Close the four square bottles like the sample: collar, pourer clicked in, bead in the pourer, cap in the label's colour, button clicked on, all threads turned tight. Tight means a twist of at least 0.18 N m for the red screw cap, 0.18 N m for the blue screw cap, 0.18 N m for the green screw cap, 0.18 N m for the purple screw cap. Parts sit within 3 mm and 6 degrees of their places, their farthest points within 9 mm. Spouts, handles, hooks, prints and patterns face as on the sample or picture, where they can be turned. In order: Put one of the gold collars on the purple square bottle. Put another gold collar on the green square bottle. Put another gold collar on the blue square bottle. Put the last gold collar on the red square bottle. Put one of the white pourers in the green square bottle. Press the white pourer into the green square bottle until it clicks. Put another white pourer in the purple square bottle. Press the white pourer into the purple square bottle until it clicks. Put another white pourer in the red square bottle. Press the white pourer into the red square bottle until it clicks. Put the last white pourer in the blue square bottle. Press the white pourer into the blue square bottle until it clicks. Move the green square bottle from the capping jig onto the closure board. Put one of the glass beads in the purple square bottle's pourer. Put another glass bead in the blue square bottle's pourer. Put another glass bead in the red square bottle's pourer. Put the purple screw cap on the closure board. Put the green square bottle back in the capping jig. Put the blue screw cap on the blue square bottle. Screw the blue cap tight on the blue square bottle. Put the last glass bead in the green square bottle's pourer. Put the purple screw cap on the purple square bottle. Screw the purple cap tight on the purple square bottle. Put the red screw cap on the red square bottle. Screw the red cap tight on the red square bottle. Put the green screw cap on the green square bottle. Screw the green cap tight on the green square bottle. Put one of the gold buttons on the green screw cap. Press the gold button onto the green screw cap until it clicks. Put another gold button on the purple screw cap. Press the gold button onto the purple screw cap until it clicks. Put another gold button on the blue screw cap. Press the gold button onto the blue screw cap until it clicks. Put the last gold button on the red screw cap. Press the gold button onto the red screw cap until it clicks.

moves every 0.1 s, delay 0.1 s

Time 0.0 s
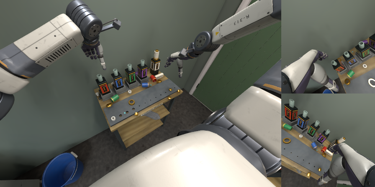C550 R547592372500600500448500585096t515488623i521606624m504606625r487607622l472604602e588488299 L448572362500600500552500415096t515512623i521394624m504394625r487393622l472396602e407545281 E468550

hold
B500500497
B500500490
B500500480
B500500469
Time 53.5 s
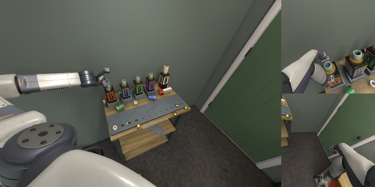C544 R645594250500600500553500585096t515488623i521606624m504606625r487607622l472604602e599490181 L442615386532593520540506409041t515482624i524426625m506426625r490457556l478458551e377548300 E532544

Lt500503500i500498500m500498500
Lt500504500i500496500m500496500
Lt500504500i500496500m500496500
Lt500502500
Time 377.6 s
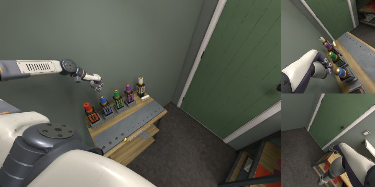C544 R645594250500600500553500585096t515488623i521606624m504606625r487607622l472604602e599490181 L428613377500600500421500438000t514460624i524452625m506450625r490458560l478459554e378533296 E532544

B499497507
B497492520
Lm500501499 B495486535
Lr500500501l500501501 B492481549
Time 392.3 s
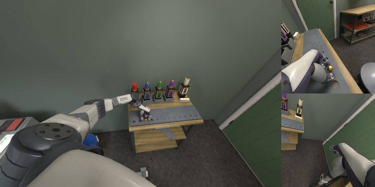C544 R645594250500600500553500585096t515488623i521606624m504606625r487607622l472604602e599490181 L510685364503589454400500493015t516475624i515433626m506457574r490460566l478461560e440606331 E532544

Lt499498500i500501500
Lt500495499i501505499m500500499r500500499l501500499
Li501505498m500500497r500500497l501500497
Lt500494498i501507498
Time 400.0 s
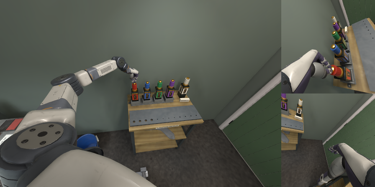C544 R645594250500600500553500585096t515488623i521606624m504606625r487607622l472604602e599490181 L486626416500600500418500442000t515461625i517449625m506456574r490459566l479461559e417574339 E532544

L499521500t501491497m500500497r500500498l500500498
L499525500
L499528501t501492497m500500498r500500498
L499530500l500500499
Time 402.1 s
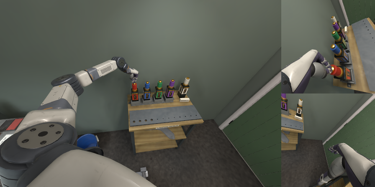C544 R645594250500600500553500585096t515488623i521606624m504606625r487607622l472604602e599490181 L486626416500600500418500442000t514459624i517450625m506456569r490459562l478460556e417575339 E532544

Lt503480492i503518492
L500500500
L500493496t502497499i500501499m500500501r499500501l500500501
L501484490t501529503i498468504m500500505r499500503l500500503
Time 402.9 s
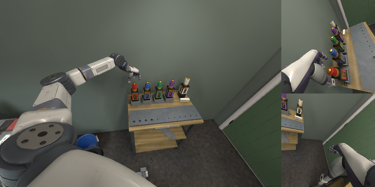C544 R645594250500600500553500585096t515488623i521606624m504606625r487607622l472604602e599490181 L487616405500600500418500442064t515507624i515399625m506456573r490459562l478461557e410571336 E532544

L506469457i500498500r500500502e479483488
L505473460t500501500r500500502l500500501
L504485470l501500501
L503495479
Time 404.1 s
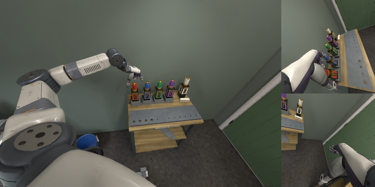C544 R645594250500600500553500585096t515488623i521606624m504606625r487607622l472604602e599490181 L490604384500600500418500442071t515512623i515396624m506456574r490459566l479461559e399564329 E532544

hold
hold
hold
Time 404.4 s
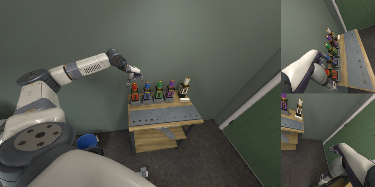C544 R645594250500600500553500585096t515488623i521606624m504606625r487607622l472604602e599490181 L490604384500600500418500442071t515512623i515396624m506456574r490459566l479461559e399564329 E532544

hold
hold
hold
hold
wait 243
done
